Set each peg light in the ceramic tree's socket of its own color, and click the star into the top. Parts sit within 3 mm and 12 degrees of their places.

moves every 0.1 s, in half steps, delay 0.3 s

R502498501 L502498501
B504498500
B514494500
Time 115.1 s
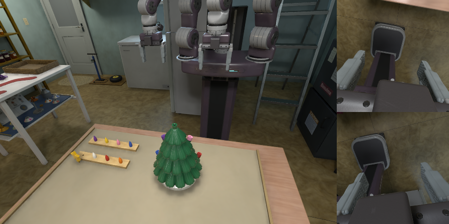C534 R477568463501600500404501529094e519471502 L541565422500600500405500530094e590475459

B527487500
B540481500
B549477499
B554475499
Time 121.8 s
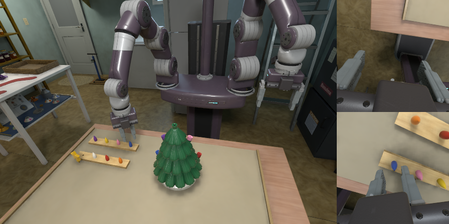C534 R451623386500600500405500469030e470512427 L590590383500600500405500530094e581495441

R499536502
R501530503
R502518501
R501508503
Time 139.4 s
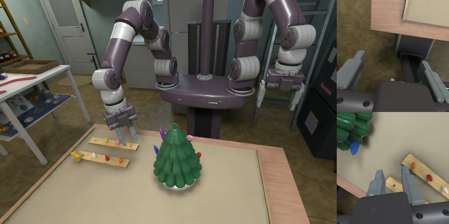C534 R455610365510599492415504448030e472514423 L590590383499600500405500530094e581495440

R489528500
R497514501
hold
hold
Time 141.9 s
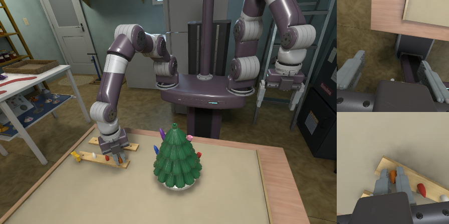C534 R444633364501600500409501458013e465528412 L590590383500600500405500530094e581495441

R501480503
R503460503
R512446507498500499500
R528444512494500498500
R552442522487500495500
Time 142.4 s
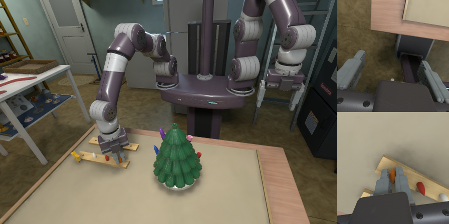C534 R444631364501600499409501458012e465527412 L590590383500600500405500530094e581495441

R574444531484500491500
R584446538481500490500
R587446537479500487500
R586444532478500486500
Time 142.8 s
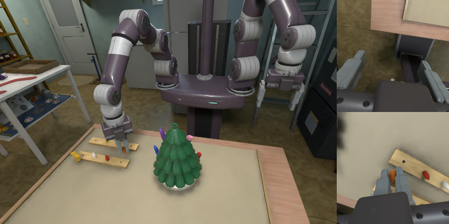C534 R454617368503600491409499458012e472515423 L590590383500600500405500530094e581495440

R587444526478500486500
R589446516479500487500
R588454507481500488500
R577472498486500492500
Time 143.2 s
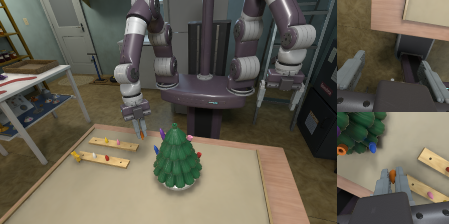C534 R472606374510596475409499459012e481504438 L590590383500600500405500530094e581495440

R560490493490500493500
R537506490
R517516490497498497500
R507514494
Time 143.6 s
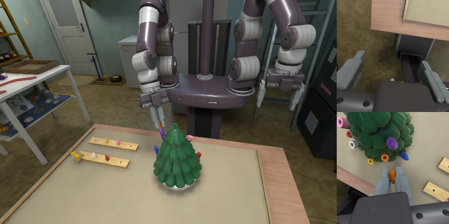C534 R486600374514593465409499460012e486501446 L590590383500600500405500530094e581495440

hold
hold
hold
R500500500
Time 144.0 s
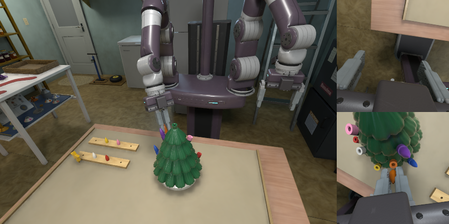C534 R490602372516592464409500459012e487502444 L590590383500600500405500530094e581495440

R499504497
R500508496
R502508496
R503508497
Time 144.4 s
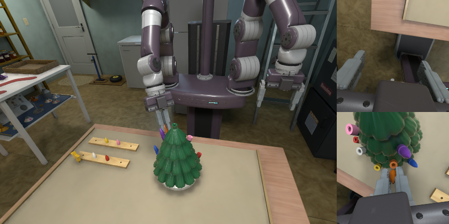C534 R490603372516592464409500459012e487502443 L590590383500600500405500530094e581495440

R503508499
R501508498
R502508496
R502508496
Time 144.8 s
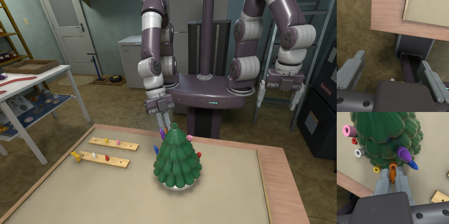C534 R490605371516592464409500459012e487503442 L590590383500600500405500530094e581495440

R501508498
R501508498
R503508499
R503508499
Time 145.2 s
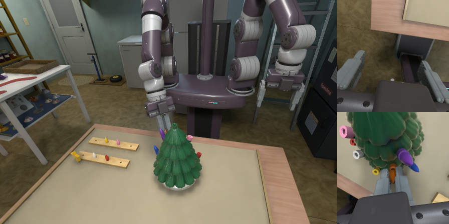C534 R490607370516592464409500459012e487504440 L590590383500600500405500530094e581495440

R502508496
R501506498
R500502500
hold
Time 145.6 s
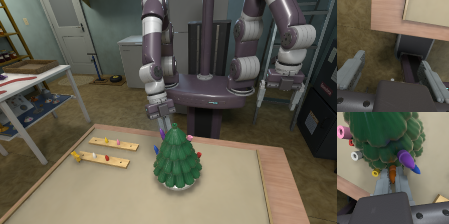C534 R491609369516592464409500459012e487505438 L590590383500600500405500530094e581495440

hold
R500502500500500500518
hold
hold
hold
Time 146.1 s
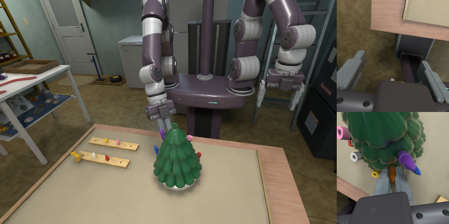C534 R491609369516592463409500459012e487505438 L590590383500600500405500530094e581495440

R497488507
R494470515
R490456519
R485454524500502500500
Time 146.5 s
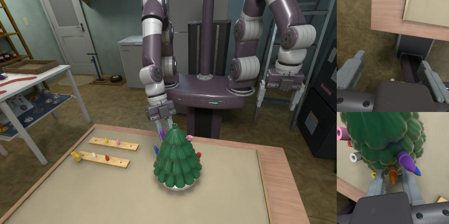C534 R491610369516592464409500459030e487505438 L590590383500600500405500530094e581495440

R470466529504504502500
R450484535508504501500
R427506539512506503500
R411524541514510504500
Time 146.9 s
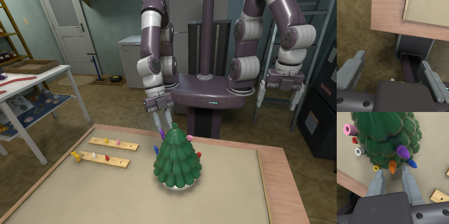C534 R488601373516592463408500460030e487501446 L590590383499600500405500530094e581495440

R404534537517512505500
R402538532519512506500
R400538527521512507500
R397536522521514507500
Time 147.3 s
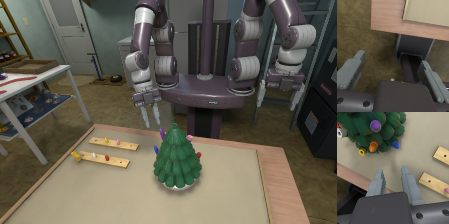C534 R473603381513594470406502465030e482501446 L590590383499600500405499530094e581495440

R394534520520514509500
R394532520518514508500
R396528521518512510500
R396526521516512509500
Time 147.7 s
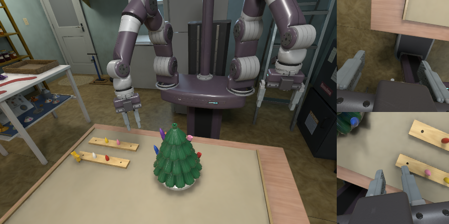C534 R453611387508598483404504473030e472506439 L590590383499600500405499530094e581495440

R406528521514510508500
R420530520512508507500
R442530514508506506500
R470530509505504504500
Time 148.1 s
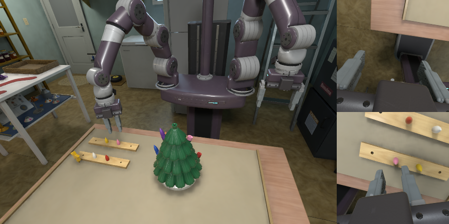C534 R431617391504600494402503482030e461512434 L590590383499600500405500530094e581495440

R489522506
hold
R500500500
hold
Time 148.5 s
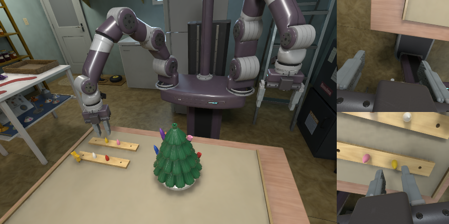C534 R421623394501600500401501485030e455517431 L590590383500600500405500530094e581495440

hold
R500512500
R500526500
R502534501
